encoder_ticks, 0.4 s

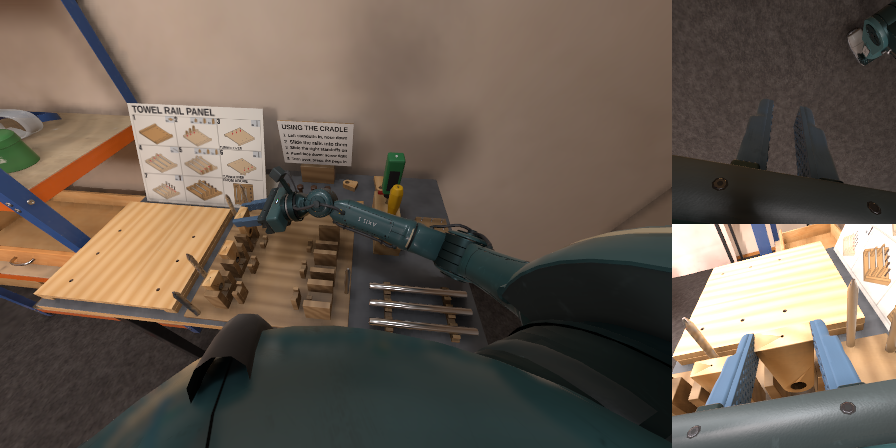R joints 41 23 -55 87 -97 28 -38, 552 54 126, 42 87 -28, 90 -43 0, 44. L joints 84 100 -85 128 -90 89 -18, 288 418 166, -1 1 -100, -71 -70 0, 20. Torso joints 362. Base. Head -20 48. Camera 103 -27 528, 63 -23 -74, -34 -94 0
2520,2313,1426,3040,939,2367,1612,44,3000,3189,1083,3501,1027,3063,1846,20,362,0,0,2048,1821,2593

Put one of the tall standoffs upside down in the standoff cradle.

2507,2282,1424,2989,973,2354,1543,34,3000,3188,1083,3501,1027,3063,1846,20,362,0,0,2048,1821,2593
